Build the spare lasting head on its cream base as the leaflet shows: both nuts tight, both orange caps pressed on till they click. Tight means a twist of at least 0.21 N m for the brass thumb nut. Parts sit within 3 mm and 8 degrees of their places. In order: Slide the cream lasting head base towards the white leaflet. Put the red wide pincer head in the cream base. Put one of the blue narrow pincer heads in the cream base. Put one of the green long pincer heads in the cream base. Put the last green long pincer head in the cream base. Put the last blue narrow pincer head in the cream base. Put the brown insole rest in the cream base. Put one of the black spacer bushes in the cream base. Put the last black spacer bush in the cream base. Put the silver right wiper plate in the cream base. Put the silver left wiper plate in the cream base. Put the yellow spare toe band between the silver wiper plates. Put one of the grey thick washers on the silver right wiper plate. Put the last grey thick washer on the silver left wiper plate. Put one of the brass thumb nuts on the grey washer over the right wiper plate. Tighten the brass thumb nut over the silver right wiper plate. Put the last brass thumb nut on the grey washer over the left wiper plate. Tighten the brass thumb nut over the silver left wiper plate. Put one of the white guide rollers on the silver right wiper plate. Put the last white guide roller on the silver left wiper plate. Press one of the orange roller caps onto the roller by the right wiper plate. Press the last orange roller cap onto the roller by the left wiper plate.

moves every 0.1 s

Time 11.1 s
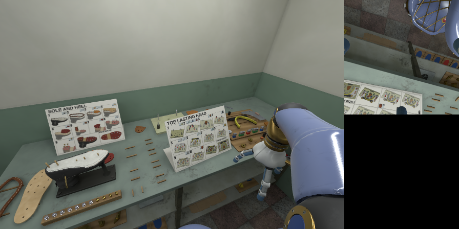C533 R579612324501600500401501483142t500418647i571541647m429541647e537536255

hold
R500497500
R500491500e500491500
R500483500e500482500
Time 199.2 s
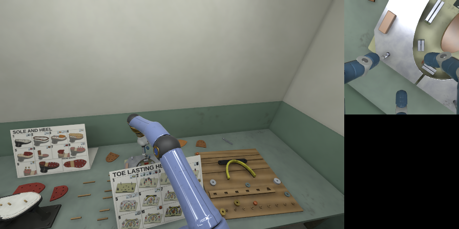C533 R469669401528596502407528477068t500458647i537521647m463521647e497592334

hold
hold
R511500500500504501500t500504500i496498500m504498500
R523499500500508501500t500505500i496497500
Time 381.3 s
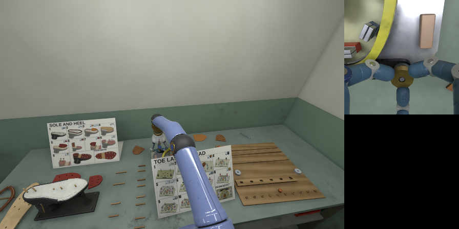C533 R481681415500600501408500540024t500481631i520506632m484512632e512598342

R501499499500528500500
R501499499500521500500
R500500500500496500500i476497483m515482484
hold
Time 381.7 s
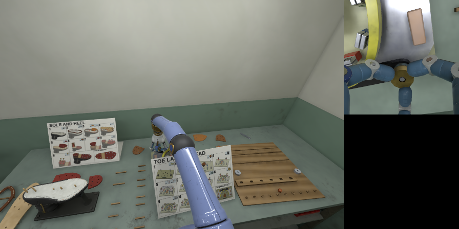C533 R481681415501600500413500550024t500481631i520505632m484514632e511598342

Ri476498483m515481484
hold
Ri476498484
R501500501500502500500
R501500501500507500500i476499484m516481484
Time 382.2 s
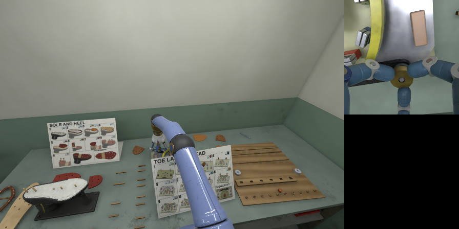C533 R481681415501600501413500550024t500481631i519506632m484514632e511598342

R501500501500512500500
R501500501500515500500m515480484
R500500500500497500500
R500500500500492500500i475500484m514479483
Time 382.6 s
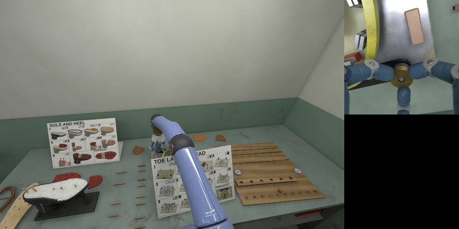C533 R481681415501600501417500556024t500481631i518507632m484513632e511598342

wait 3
Rt500509494i485496490m512485488
Rt500503499i495499498m504495498
Rt500499500i501500500m499500500
Rt500498500i501501500m499501500
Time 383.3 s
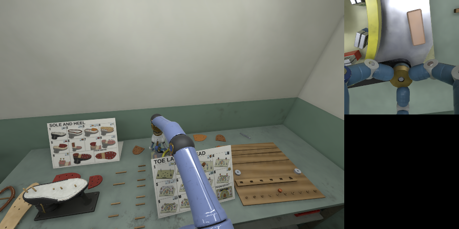C533 R481681415501600501415500553024t500480631i517509631m483512633e511598342

Rt500497500i502501500m497501500
Rt500497500i502502500m497501500
Rt500495500i505503500m495502500
Rt500496501i505504501m496501500
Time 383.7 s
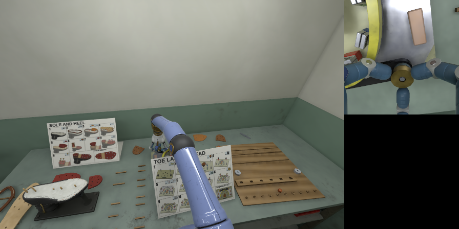C533 R481681415501600501415500553031t500476631i520511631m480514633e511598342

Rt500497501
Rm498499500
R500498500i501500501
R500490500
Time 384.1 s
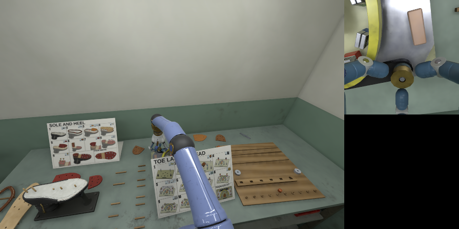C533 R481681415501600501415500553038t500473632i523514632m477514633e511598342

R502481500
R509472501
R519468502t500497500i502502500m497502500
R534471504500499500500
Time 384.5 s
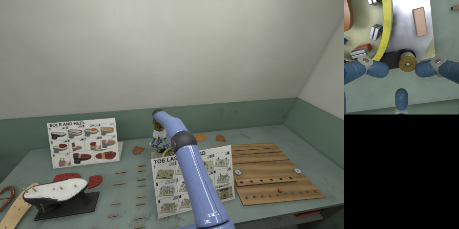C533 R484671415501600501415500553039t500473632i524514633m476514633e514592341

R546479505t500497500
R553487506
R555493506499499500500
R556496507
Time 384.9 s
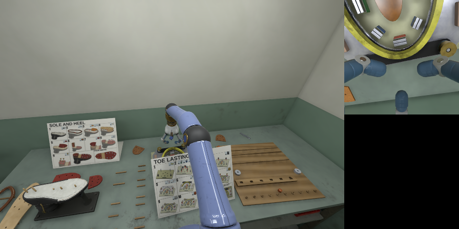C533 R502665418500600501415500553045t500470632i526515633m474515633e525585340

R556498507500499500500
R556499507500499500500
R555500506
R555500507500499500500
